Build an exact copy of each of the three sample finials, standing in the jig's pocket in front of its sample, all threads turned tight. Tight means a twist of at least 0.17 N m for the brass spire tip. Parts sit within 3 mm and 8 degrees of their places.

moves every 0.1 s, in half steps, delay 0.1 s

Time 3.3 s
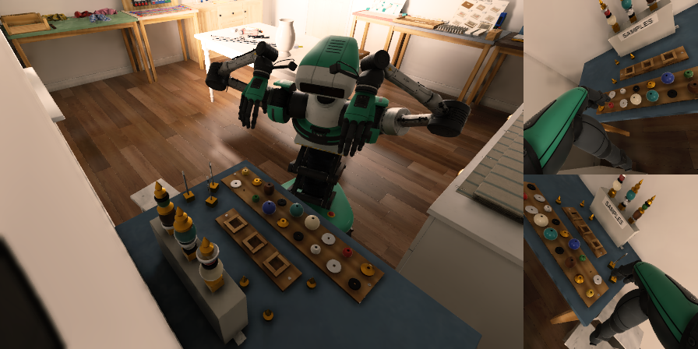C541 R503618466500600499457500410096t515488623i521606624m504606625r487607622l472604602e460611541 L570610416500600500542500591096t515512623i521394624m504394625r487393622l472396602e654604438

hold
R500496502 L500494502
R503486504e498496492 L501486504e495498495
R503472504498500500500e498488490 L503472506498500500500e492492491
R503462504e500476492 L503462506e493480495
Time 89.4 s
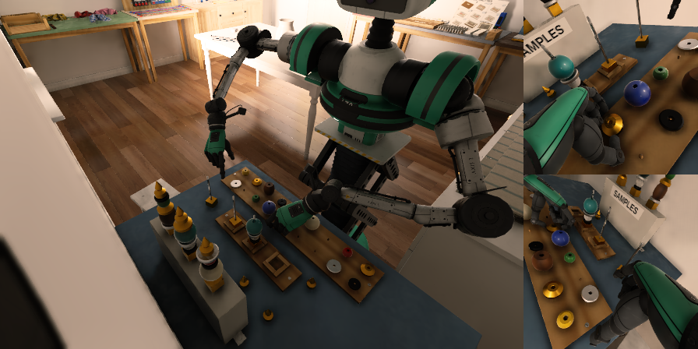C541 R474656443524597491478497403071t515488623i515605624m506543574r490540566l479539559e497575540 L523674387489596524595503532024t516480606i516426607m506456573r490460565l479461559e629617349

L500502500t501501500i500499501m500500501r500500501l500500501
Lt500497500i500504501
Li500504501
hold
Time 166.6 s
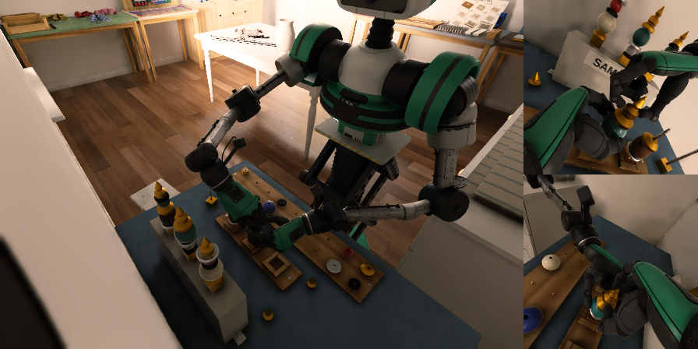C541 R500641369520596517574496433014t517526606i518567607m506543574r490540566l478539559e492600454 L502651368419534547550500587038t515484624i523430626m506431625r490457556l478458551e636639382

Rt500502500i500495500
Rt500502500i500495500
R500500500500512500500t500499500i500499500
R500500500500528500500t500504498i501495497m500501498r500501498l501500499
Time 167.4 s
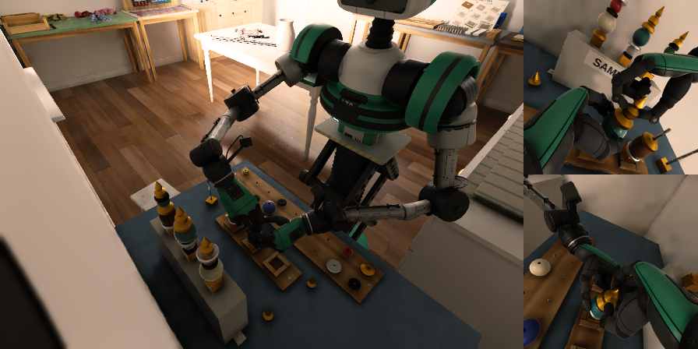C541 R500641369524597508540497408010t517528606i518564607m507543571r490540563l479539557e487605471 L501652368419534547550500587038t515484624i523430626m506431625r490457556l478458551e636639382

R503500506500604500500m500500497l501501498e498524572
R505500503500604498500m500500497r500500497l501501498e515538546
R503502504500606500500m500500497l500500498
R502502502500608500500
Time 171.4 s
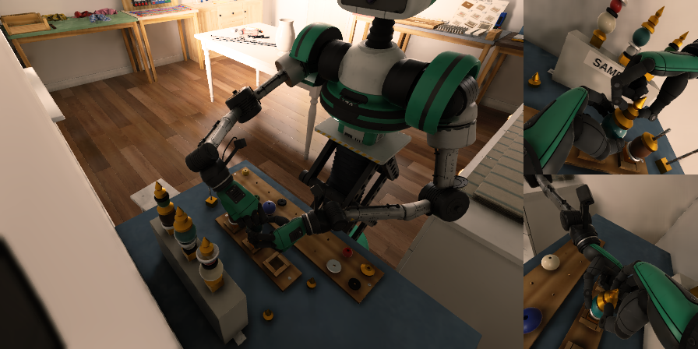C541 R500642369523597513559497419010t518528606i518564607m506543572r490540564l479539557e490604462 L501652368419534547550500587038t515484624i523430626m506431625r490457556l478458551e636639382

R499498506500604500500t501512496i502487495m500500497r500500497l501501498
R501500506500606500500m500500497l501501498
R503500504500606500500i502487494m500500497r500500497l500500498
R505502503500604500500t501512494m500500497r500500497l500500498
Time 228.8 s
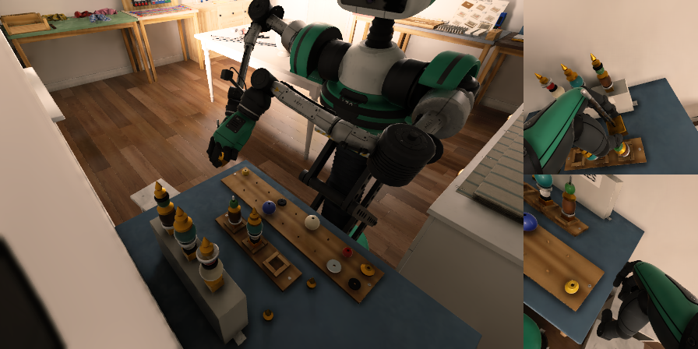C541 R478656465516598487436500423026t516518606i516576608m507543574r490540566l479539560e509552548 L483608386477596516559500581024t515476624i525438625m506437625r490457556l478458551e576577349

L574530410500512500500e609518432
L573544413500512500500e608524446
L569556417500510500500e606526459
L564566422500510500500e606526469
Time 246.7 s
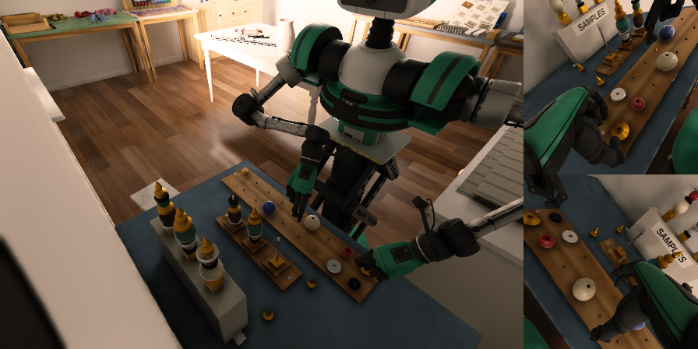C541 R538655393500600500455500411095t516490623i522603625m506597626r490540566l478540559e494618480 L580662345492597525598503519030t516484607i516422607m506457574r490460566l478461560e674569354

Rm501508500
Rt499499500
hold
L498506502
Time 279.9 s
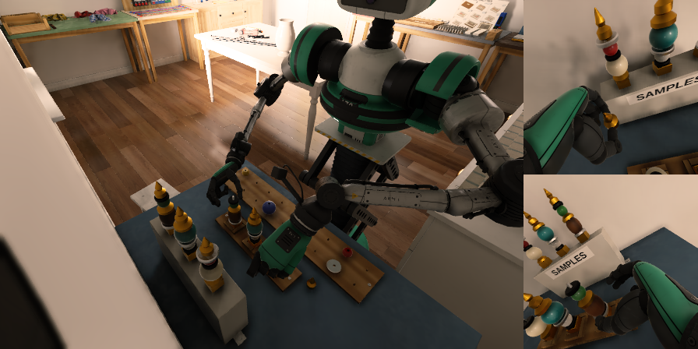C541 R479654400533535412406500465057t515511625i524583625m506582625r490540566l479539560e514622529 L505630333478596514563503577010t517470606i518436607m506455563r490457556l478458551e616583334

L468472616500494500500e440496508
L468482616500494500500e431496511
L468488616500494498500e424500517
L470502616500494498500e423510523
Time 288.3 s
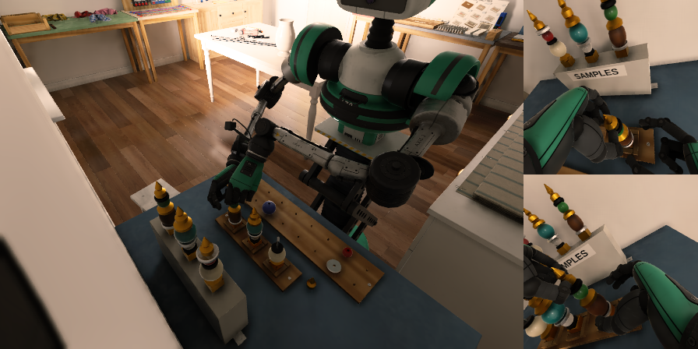C541 R481656395533534412406500465057t515511625i524583625m506582625r490540566l479539560e515626524 L485641386474596506534503594014t517474606i517433608m506456574r490460566l478461559e574595355

R515512464t500503500i500498500 L500500500500502500500i501505500
R512508475t500511499i499495500m500495499r500501498l500501498 L500500500500504500500t501498500i500501500
R506504487t500503500i500496500m500496500r500501500l500501500 L500500500500516500500t501497498i501504498m500500499r500500499
Rt500504500i500495500m500495500r500500501 L500500500500536500500t501491496i502510495m500500497r500500497l501500498
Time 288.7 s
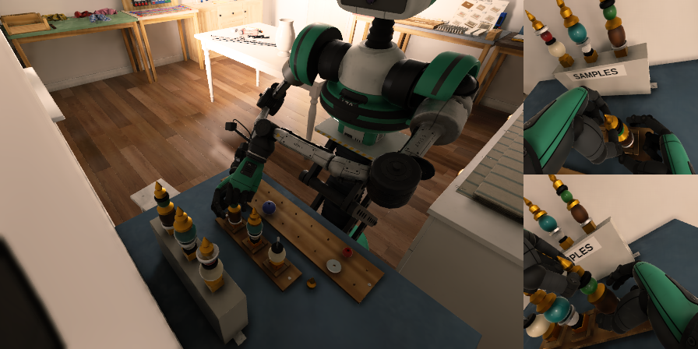C541 R483658389533534412406500465045t515518624i523578625m506578625r490541565l479540559e517630519 L485641386474596507538503593011t518472607i518436608m506456574r490460566l478461559e575595355

Rt500503500i500495500m500496500l500499501 L500500498500572500500t501486493i503515491e552480451
Ri500495500m500495500 L500500498500602500500i502514493m500500497r500500497l501500497
Rt500504500i500496500m500495500 L500500498500612502500t501484493i503516492m500500497r500500497e567470446
Rt500499500i500496500m500495500 L500502500502606502500m500500497l501500498e547462460
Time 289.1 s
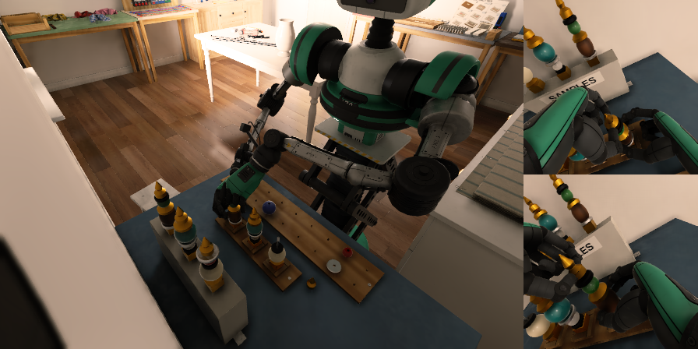C541 R483658389533535412406500465038t515519624i524572625m506573625r490540566l478539560e517630519 L485641386484597520584503555010t518471606i519436608m506456570r490460562l479461556e586590345

Ri500496500m500495500 L498502500502598502500m500500497r500500497l500500498
Ri500496500m500501500 L498500500502588502500i498517490m500500497l500500498
Rt500502500i500501500m500499500 L496500499500580502500
Rt500514498i499497499m500495498r500500498l501501499 L496500499500578502500i496517490m500500497r500499498l500499498
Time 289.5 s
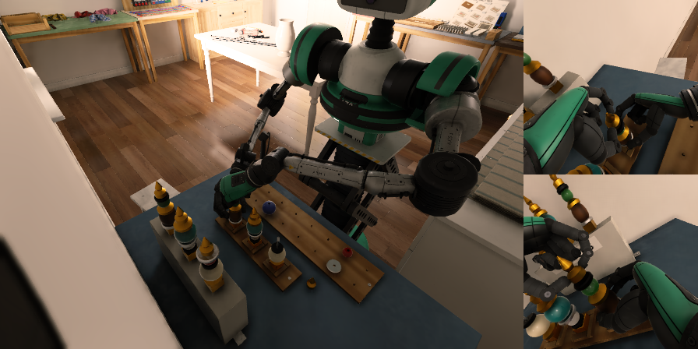C541 R483658389533535412406500465038t515517624i524570625m506571625r490540566l478539560e517630519 L486641386499597526600502495009t516470606i525436609m506456567r490460559l479461554e589585342

Rt501525494i499491497m499489496r500500497l501500497 L494500501502582502500
Rt502531491i498485496m499486495 L494500503502586502500t504487494i497517490m500500497r500499498l500499498
Rm499486495r500500497l501500497 L495500505503584504500t502492497i497512494m500500499e440540557
Ri498485496m500485495r500500497l501501497 L497500507503570504500t500497499i499503499m500500501r500500501l500500501
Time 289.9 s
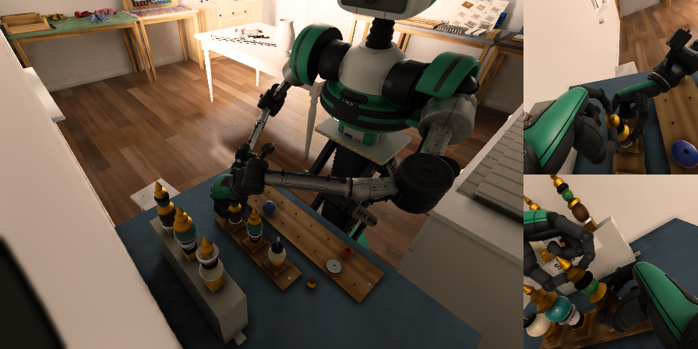C541 R483658389533535412406500465033t515520624i523569625m506569625r490540563l479539557e517630519 L485641386513596523582503442009t518470607i523436609m506456564r491459557l478459552e579591350

L501500506500552502500t498500500i500499500
Rt503530491r500500497l500500498 L500498502498528500500t498501500i502499500
Rl500500498 L500496500500508500500t499503500i501498500
Rr500501497l500500498 L500498498500482500500t499503500i501498500
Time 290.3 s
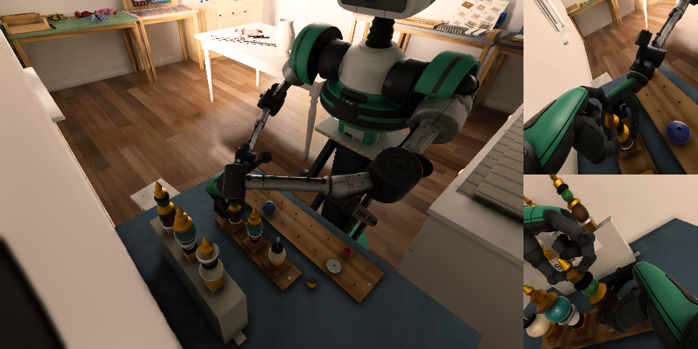C541 R483658389533535412406500465033t515520624i523568625m506569625r490540560l479540554e517630519 L485641387518596520566503425012t516472607i523434609m506456565r491459559l478459553e573592356

L502498498500460500500t500507500i500493499m500500503r500500502l500500502
Rt502530491r500501498l500501498 L504500497500436500500i497494499m500500506r500502503l500500503
L506500497500420500500t501503500i495496499m500500506r500502503
L506500499500412500500m500500505r500500502
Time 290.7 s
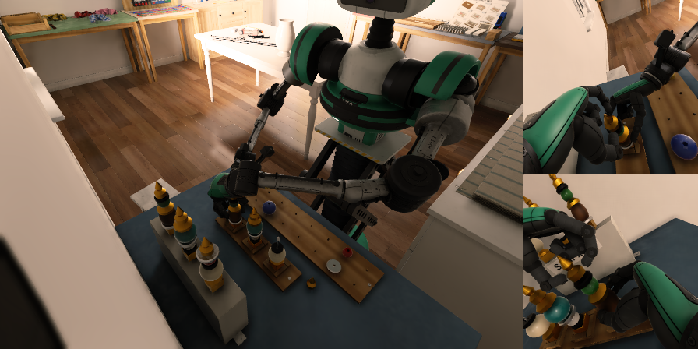C541 R483658389533535412406500465033t516520624i523569625m506569625r490541557l479541552e517630519 L485641386509596525590503456021t516478607i521428608m506456570r491461561l478460556e584593347

Rr500501499l500501499 L504498501500412500500i497501499m500500503r500500502l500500502e549500470
L505500503500412500500i498501499m500500502e535536493
L503502504500408498500m500500502r500500502e522576520
Ri499486496r499501499 L502498500500396500500i499500500m500500501r499499503l501501502e501580536
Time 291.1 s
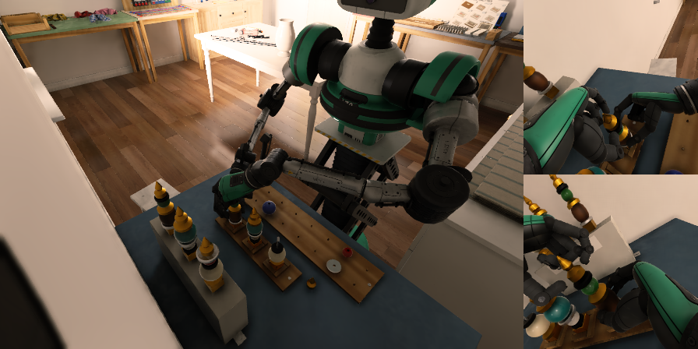C541 R483658389533535412406500465033t516520624i523569625m506569625r490542556l478541551e517630519 L486641386493597525599503515020t517478607i517429607m506456574r491461563l478460558e592598345

L502498500500384500500
L500500500500376500500
L500500502500382498500t500496499i500504500
L500502502498408498500t500495499i500505500e435514562
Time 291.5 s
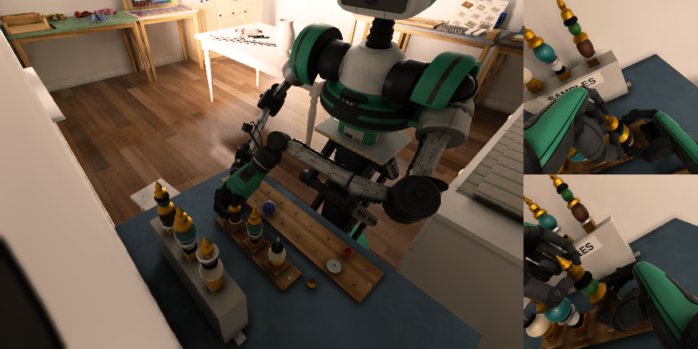C541 R483658389533535412406500465033t516520624i524568625m506569625r490542556l478542551e517630519 L485641386476596514558503582019t517477607i517429608m506456574r490460566l479461559e584609356

L502502502497442496500t500496500
L502502500497472496500t500497500i500505500
L502502500t500503500i501505500
Li501505500
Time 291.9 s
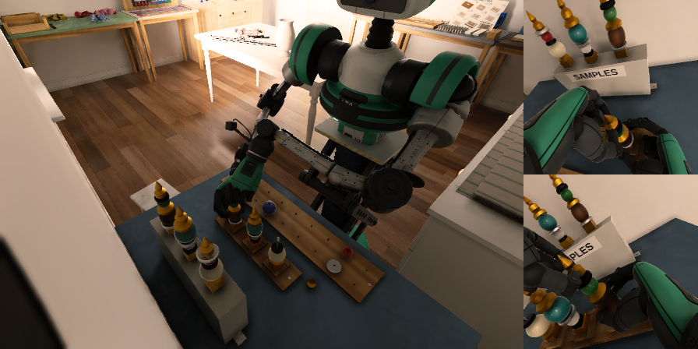C541 R483658389533535412406500465033t516520624i524568625m506569625r490542556l478542551e517630519 L485641386474596506534504594012t517473606i517435608m506457574r490460566l479461559e578609362

L500502500500506500500t500501500i500501500
L500500500500522500500t501493498i501505497m500500498r500499498l500500499
L500500500500546500500t501486496i502510494m500500497r500500497l500500497
L500500498500582500500t502484494i503514492m500500497
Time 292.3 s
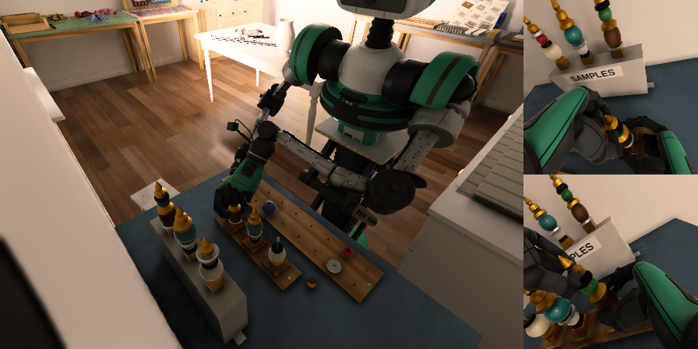C541 R483658389533535412406500465033t516520624i524568625m506569625r490542556l478542551e517630519 L485641386475596509548504588011t518473606i518437607m506456572r490460564l479460558e581609359

L500500498502608500500t501486494m500500497r500500497e569472434
L499500496502618500500t501484493i502516492m500500497r500500497l501499498
L500502498502614502500m500500497l501499498
L498502498502606502500m500500497r500500497l501499498
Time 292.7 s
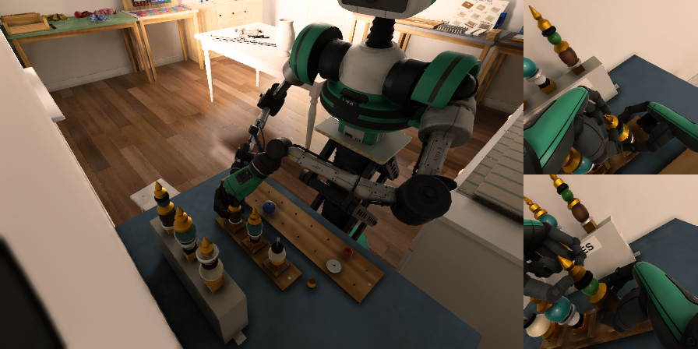C541 R483658389533535412406500465033t515520624i524568625m506569625r490542556l478542551e517630519 L486641386490597523595502531010t518472607i518437607m506456569r490460561l479460555e591603348

L496500499503598504500m500500497l500500498
L494500501503596504500m500500497r500499497l500500498
L496500501502598502500
L496500503500600502500t500486493i503515492m500500498l500500498
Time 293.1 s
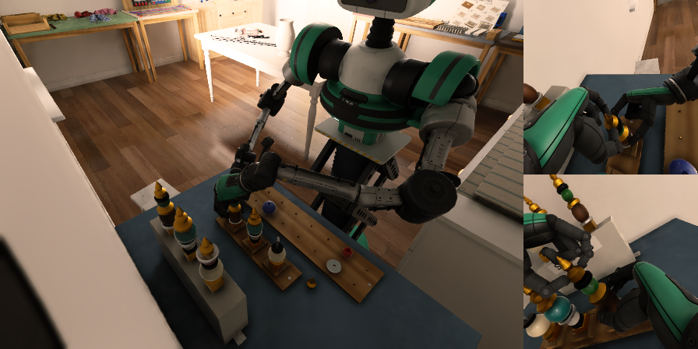C541 R483658389533535412406500465033t515520624i524568625m507569625r490542556l478542551e517630519 L486641386507597525593502464010t518471607i518437608m506456565r490459558l478459553e586599349

L497500505502588502500t500494497i501507497m500500499l500500499
L497500505502566502500t500501500i500501500m500500501r500501501l500500501
L498500502500538502500i500499500
L500498500t500503500i500498500
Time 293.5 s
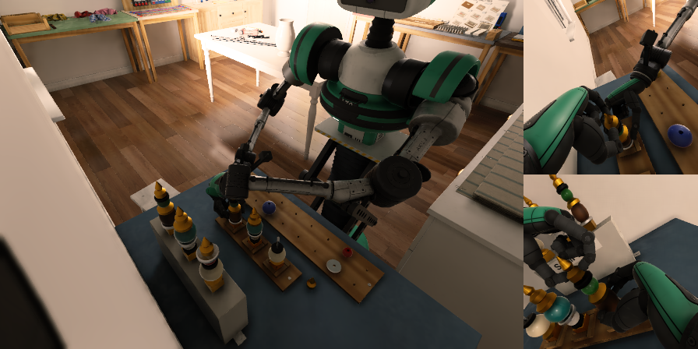C541 R483658389533535412406500465033t515520624i524568625m507569625r490542556l478542551e517630519 L485641387518596520567504425011t519472607i518436608m506456565r490460558l478459553e573597358

L502496498498492500500i500498499
L502496498500470500500t499505501i499496499
L504500497500444500500t498505500i499494500m500500504r500500502l500500502e556512454
L504500497500420498500t498503499m500500506
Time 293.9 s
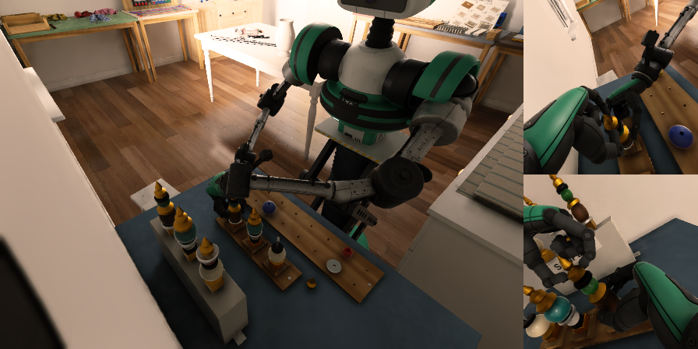C541 R483658389533535412406500465033t515520624i524568625m507569625r490542556l478542551e517630519 L485641386514596523579503439018t518477607i517431608m506456566r490460559l478459554e579598353

L506500499500408500500t499501499m500500506r500499504
L504498501500404500500i500499500m500500505r500500504l500500502e561512468
L505500503500404500500r500500504
L503500504502404500500
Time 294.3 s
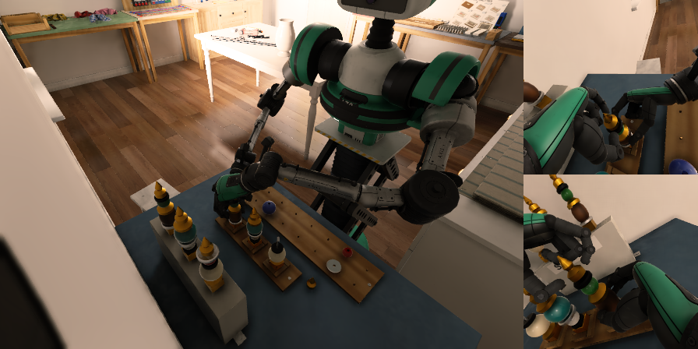C541 R483658389533535412406500465033t515520624i524568625m507569625r490542556l478542551e517630519 L486641386498597526600503499021t517478606i517429608m506457573r490460564l478460556e591600346

L502500502500400500500r500500502l500500502
L502500500500394498500
L500498502500384498500l501501503
L500498502500380498500
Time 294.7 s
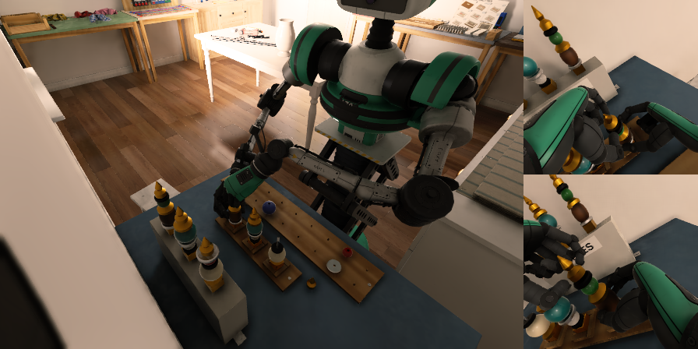C541 R483658389533535412406500465033t515520624i524568625m507569625r490542556l478542551e517630519 L486641386481596518576503565021t517478606i517428608m506457574r490460566l478460559e588606351

L500500502498402498500l501501501e433518564
L502500502498434498500
L502502500498466498500
hold
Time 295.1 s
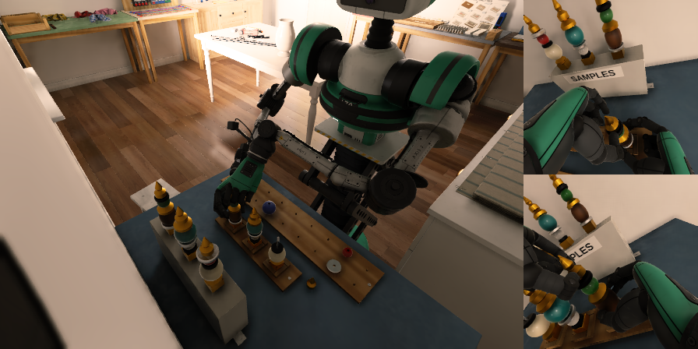C541 R483658389533535412406500465033t515520624i524568625m507569625r490542556l478542551e517630519 L485641386473596506535503594021t517478606i517428608m506457574r490460566l479461560e578609361

hold
hold
hold
L502500502t501495500i501505500
L502502502
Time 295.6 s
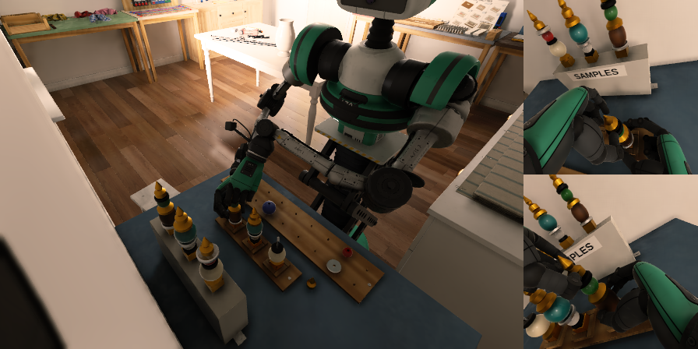C541 R483658389533535412406500465033t515520624i524568625m507569625r490542556l478542551e517630519 L486641386474596506534504594019t517477606i517429608m506457574r490460566l479461560e578609361

L502502502t500496500i500505500
Lt500498500i500505500
Li501505500
L500500502500504500500t500498500i501505500
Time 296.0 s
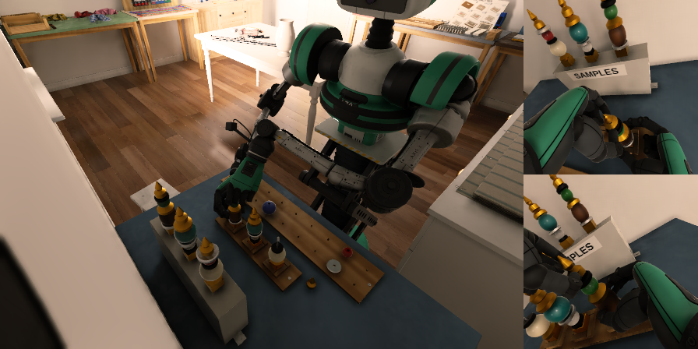C541 R483658389533535412406500465033t515520624i524568625m507569625r490542556l478542551e517630519 L486641386474596506534504594012t517473606i518436608m506457574r490460566l479461560e578609361

L500500500500520500500t500501499i500501499
L500500500500540500500t500496498i500504497m500500499r500499499l500500499
L500500498500574500500t500491496i501508495m500500497r500500497l500500497e552482445
L500500498500604500500t501488496i502511495
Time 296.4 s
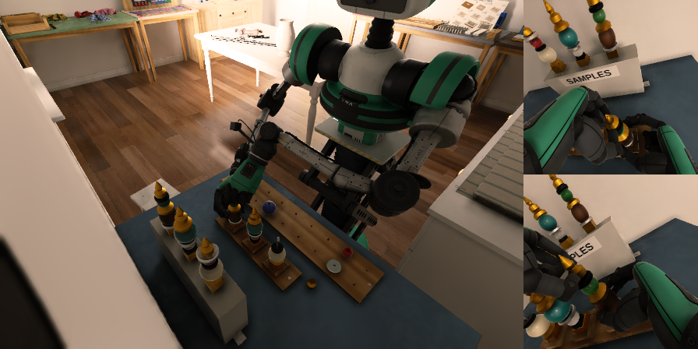C541 R483658389533534412406500465033t515520624i524568625m507569625r490542556l478542551e517630519 L486642386477597512558504581010t517472606i518437607m506457573r490460565l479461559e583608356

L499500496500618500500m500500497r500500497l501500497
L500500498502616502500t501489496i502513495m500500497r500500497l501499498
L498500500502608502500m500500497r500500497l501499498
L496500501502600502500m500500497r500500497l500500498
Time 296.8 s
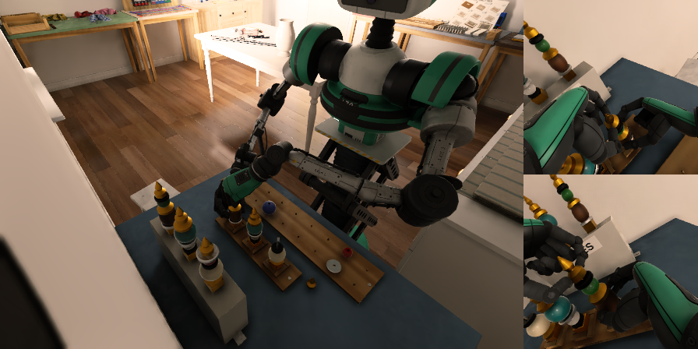C541 R483658389533535412406500465033t515520624i524568625m507569625r490542556l478542551e517630519 L486641386493597524599503516009t518471606i518437608m506456569r490460561l479460555e592601346

L494500501502596502500
L494500501502596502500t501489495i503513494m500500497r500499497l500500498
L496502503502596502500
L497500505502588502500t500494497i501508496m500500499r500500499
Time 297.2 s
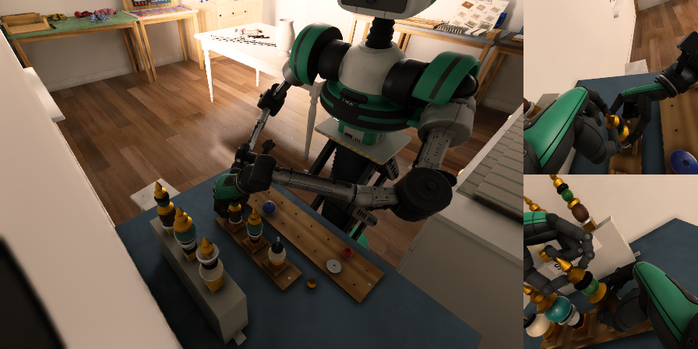C541 R483658389533535412406500465033t515520624i524568625m507569625r490542556l478542551e517630519 L486641386510597524588503452009t518471606i519437608m506456566r491459558l479460553e583599350

L499500504500570502500t500499500i500501500m500500502r500501501l500500501
L499500504500546502500t499501500i499499500m500500502
L500498502500522500500t500502500i500498500r500500501
L500496500500500500500t499503501
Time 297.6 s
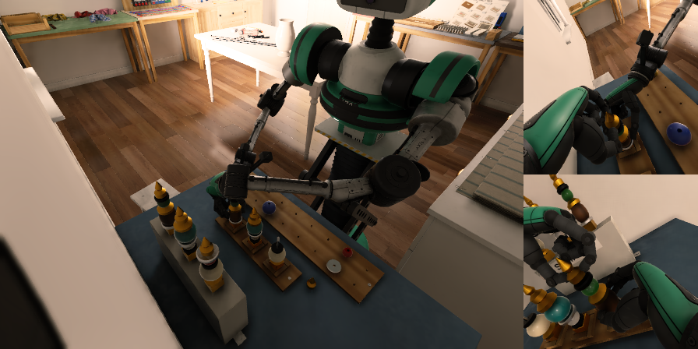C541 R483658389533534412406500465033t515520624i524568625m507569625r490542556l478542551e517630519 L486641387518596520566504425011t518472607i518435609m506456567r491460559l479460554e574597357

L502496498500476500500t500504501i500498499
L501500496498452500500t499508501i499493499m500500502r500500502l500500502e549508460
L504500497498426498500t499505500i499494499m500500505l500500503
L506500499500410500500t499502499m500500505l500500503
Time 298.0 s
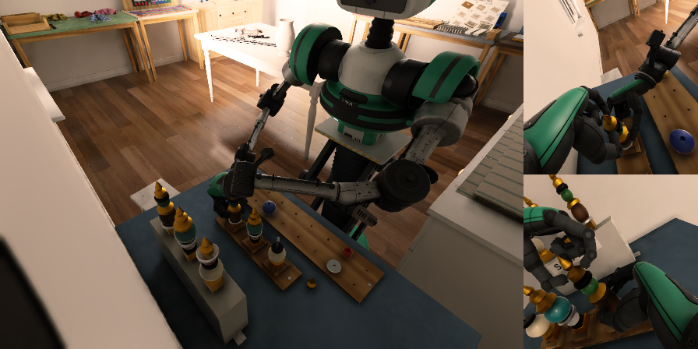C541 R483658389533535412406500465033t515520624i524568625m507569625r490542556l478542551e517630519 L486641386512597523585502447021t517479608i517429608m506457569r491460561l478460555e582598351

L506500501502404500500t500499499m500500504r500500502e567522469
L504500501502404500500m500500503l500500502e549534488
L502500502500400500500r499500502
L502500502500396500500r499500502
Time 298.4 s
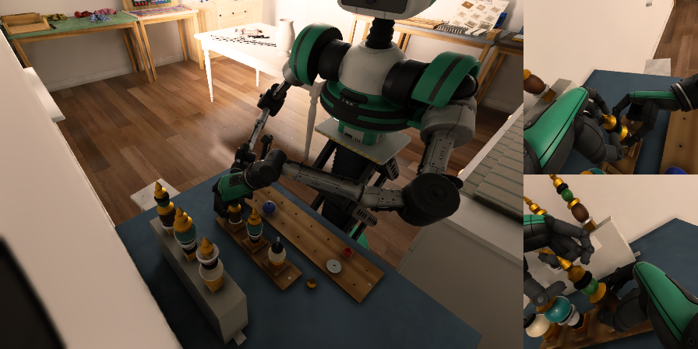C541 R483658389533535412406500465033t515520624i524568625m507569625r490542556l478542551e517630519 L486641386494597526599503511021t517478607i517428607m506457574r491460563l478460558e592603347

L502498502500390500500r500500502l500500501
L500500502500382498500r500500502
L500500500498378498500t500498500i500502500r500500502l501501501
L500502502498400498500t500495500i500505500
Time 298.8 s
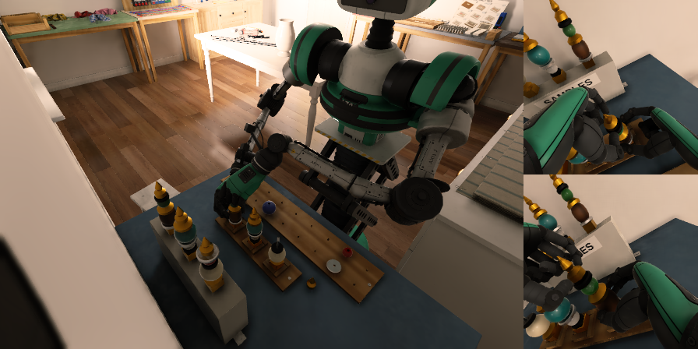C541 R483658389533535412406500465033t515520624i524568625m507569625r490542556l478542551e517630519 L486641386477596515562503578020t517478607i517428607m506457574r490460565l478460559e585610356

L500502502498432498500e449506551
L502502500499464496500i500505500
Li500505500
Lt501499500i501505500
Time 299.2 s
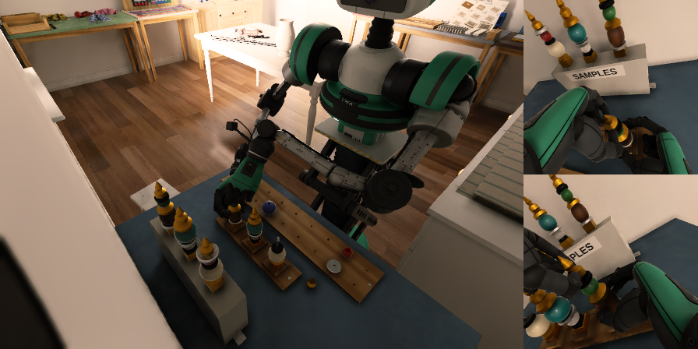C541 R483658389533535412406500465033t515520624i524568625m507569625r490542556l478542551e517630519 L486641386474596506534503594013t517473607i517434608m506457574r490460566l479461560e578611362

L500502500500502498500t501498500i501505500
L500502502500516500500t500500499i500502499
L500500500500536500500t500495497i501505497m500500498r500499498l500500498
L500502498500572500500t500490496i501509495m500500497r500500497
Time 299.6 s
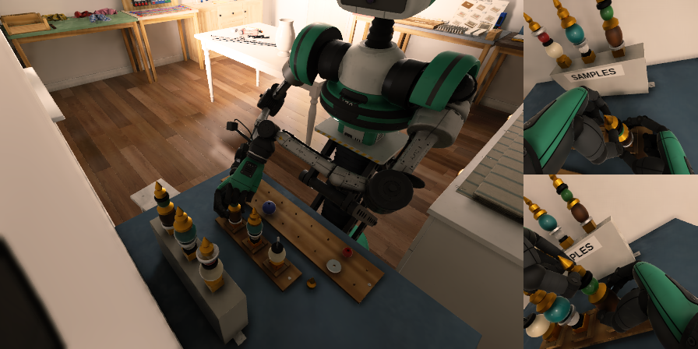C541 R483658389533534412406500465033t515520624i524568625m507569625r490542556l478542551e517630519 L486641386475596509545503589011t518473606i518437607m506457574r490460565l479461559e580611360

L500500498500604500500t501488495i502510495m500500497l501500497e566476432
L500500498500618502500t500488496i502512495m500500497r500500497
L500502498500616502500i502513495m500500497r500500497l501499497
L498502498502608502500t500488495m500500497
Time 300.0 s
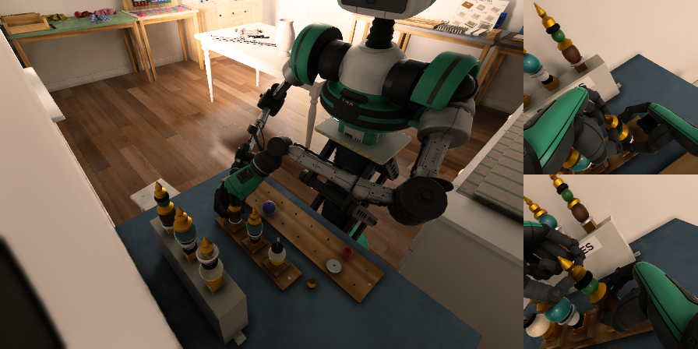C541 R483658389533535412406500465033t515520624i524568625m507569625r490542556l478542551e517630519 L486642386489597522593503536010t518471606i518436607m507457570r490460562l479461556e591605349

L496502501502600502500m500500497r500500497l500500498
L496502501502596502500m500500497l500500498
L496502501502598502500
L496502501502600502500m500500497r500499498l500499498
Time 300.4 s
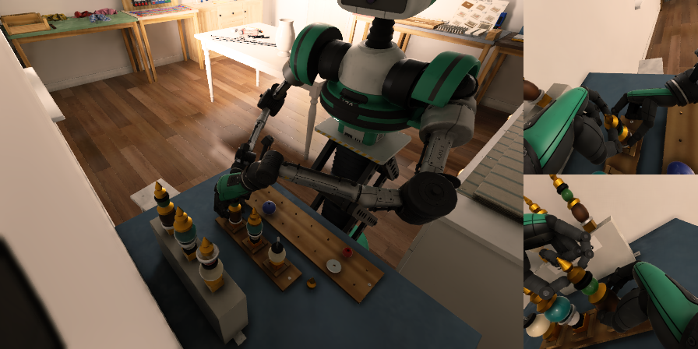C541 R483658389533535412406500465033t515520624i524568625m507569625r490542556l478542551e517630519 L486642386506597525595503469010t517471607i518436608m507456566r490460559l479460553e587601349

L497502505502592502500t500494497i501508497m500500499r500500499l500500499
L497500505502572502500t500499500i500501500m500500501r500500501l500500501
L499500504502548500500t500501500i500499500
L501498504500524500500t500502500i500498500
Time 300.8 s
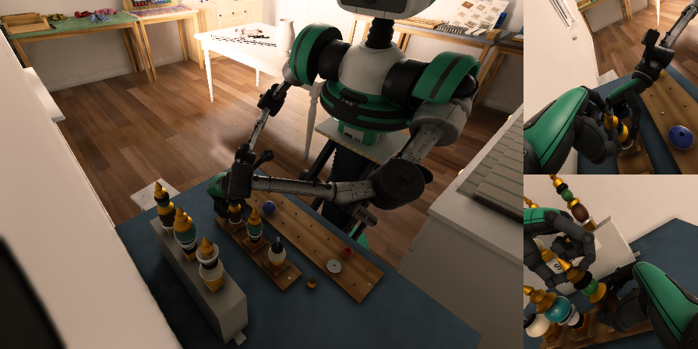C541 R483658389533535412406500465033t515520624i524568625m507569625r490542556l478542551e517630519 L486641387517596520567504426010t518471607i517435609m507457566r490460559l478460553e574598357

L502498502500500500500t499503500i500498499
L502498500500476500500t499504501i500498500
L502500498500450498500t499506500i499494499m500500503r500500502l500500502
L504500497500424498500t499504500m500500505r500499503e572510449
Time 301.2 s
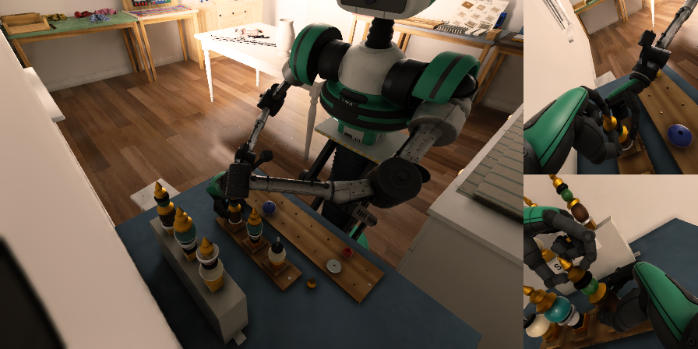C541 R483658389533535412406500465033t515520624i524568625m507569625r490542556l478542551e517630519 L486641387515596522577503436017t517476607i517432608m507457567r490460560l478460554e578600355

L506498497500408500500t500502499m500500506r500500504
L506498499500402500500i500499500r500499503l500500502e568510462
L505500503502404500500m500500503r500500502
L503500504500404500500r500500502l500500502
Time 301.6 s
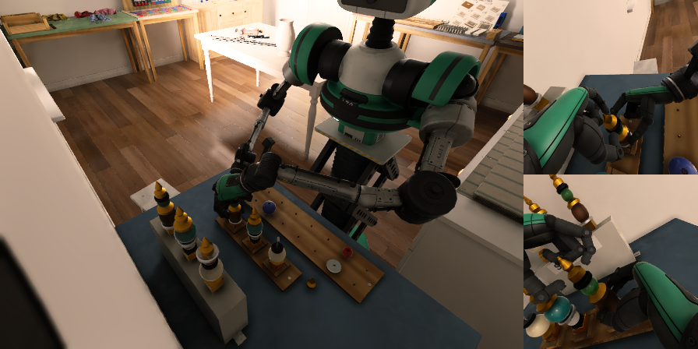C541 R483658389533535412406500465033t515520624i524568625m507569625r490542556l478542551e517630519 L486641386498597526600503495021t517478606i517428607m507457573r491460564l478460557e591601347

L502500502500398500500
L502498502500390500500r500500502l500500501
Rt503531490m499487495r500501500 L502498502500382498500l501501502
L500498500500378498500
